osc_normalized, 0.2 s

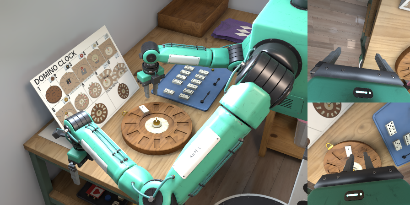R 603 -88 100, 0 0 -100, -43 -90 0, 31. L 575 402 121, 0 0 -100, 0 -100 0, 110. Base. Camera -80 1058 1155, 39 -66 -64, -87 -49 -2

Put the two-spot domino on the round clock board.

[-0.108, -0.272, 0.003, 0.000, -0.009, 0.135, 0.44, 0.000, 0.000, 0.000, 0.000, 0.000, 0.000, -1.00, 0.000, 0.000, 0.000]
